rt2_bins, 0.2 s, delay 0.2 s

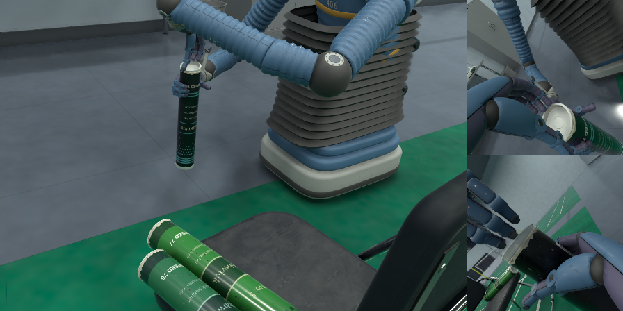R 687 -7 501, 17 98 7, 98 -17 -4, 58, tips 11 8 146, 22 84 141, 7 79 142, -9 83 138. L 707 -23 585, -4 -11 -99, 81 57 -10, 72, tips 15 4 142, 24 -83 141, 6 -82 143, -10 -87 137. Camera 1385 1251 1080, -49 -71 -50, -84 53 7

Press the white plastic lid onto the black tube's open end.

0 128 128 128 128 128 128 159 128 128 128 128 128 128 128 128 128 128 128 128 127 127 126 120 139 125 89 128 128 128 128 128 128 128 128 128 128 128 128
